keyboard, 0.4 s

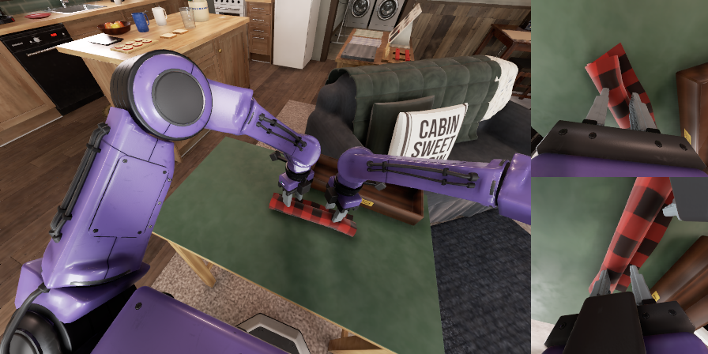R 214 538 329, 0 100 -1, -23 1 97, 38. L 90 538 379, 0 100 0, 84 0 54, 38. Base. Camera 591, 0 75 66, 100 0 0

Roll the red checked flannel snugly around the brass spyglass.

R> a16 f6 s40 x1 L> a16 f6 s40
